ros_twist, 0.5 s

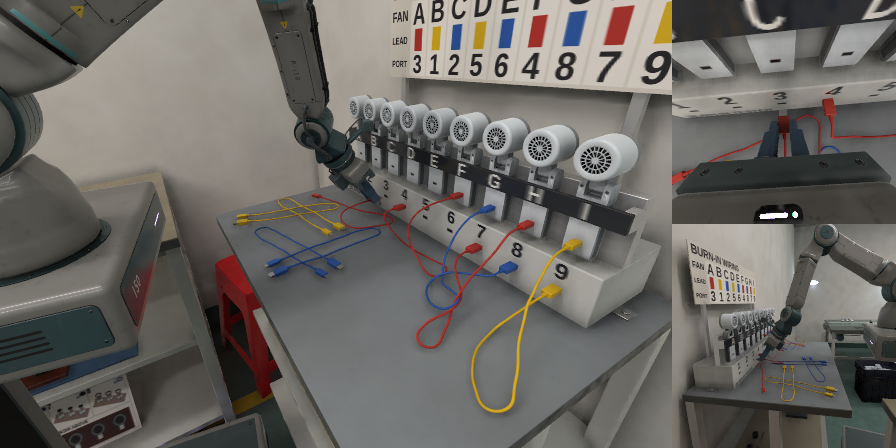R 610 215 852, 57 9 -81, 16 -99 0, 15. Camera 310 -468 1173, 26 85 -46, 94 -32 -7

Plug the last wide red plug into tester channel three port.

twist: {linear: {x: 0.010, y: 0.003, z: 0.001}, angular: {x: 0.00, y: 0.00, z: 0.00}}
gripper: {position: 0.000}
